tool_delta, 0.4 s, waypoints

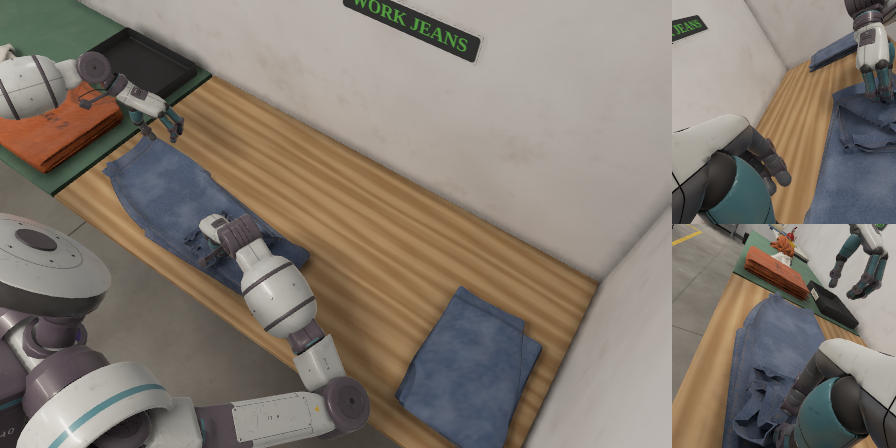R -267 1275 823, -4 100 6, -55 -8 83, 0, tips 20 52 151, 26 70 154, 5 66 153. L -448 1154 1131, 16 99 -2, -98 16 11, 45, tips 21 -25 153, 30 -91 155, 6 -91 154. Base. Camera 1348, 4 81 58, 100 -4 0

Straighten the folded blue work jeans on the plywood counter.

R475548457516500529500t506528487i503478491m502493496 L482538497497500505501t500500500i500500500m500500500 B500500500
